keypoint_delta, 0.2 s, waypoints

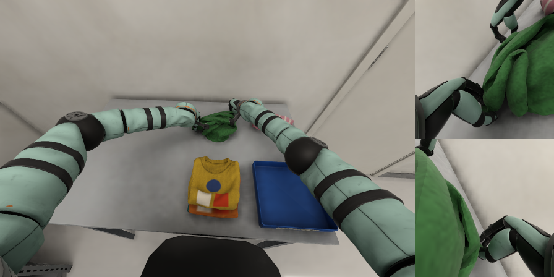R 122 540 599, 1 94 35, -35 -33 88, 11, tips 13 27 105, 18 50 106, 4 50 106. L -58 546 502, 0 100 6, -14 6 -99, 24, tips 13 -21 104, 18 -59 105, 4 -56 105. Base. Camera 560, -1 79 62, 100 1 0

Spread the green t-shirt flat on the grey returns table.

R500501501497498508504504490t500505500i500493500m500494500 L500503501501499506499500489t500496500i500505500m500505500 B500500500
